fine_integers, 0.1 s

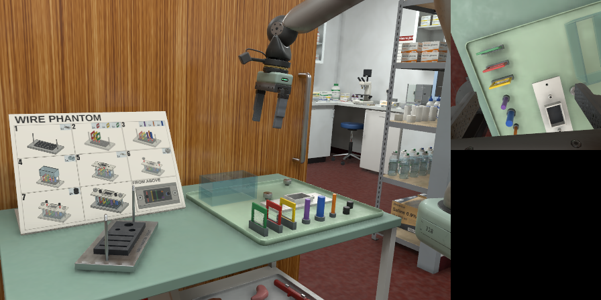R 423 -308 1131, 12 -1 -99, 15 -99 2, 110. Base. Camera 739 643 1242, -21 -96 -19, -98 21 4
42295,-30802,113051,31124,2324,1941,11000,0,0,0

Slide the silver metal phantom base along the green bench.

47013,-29366,111545,31093,1638,2423,11000,0,0,-4
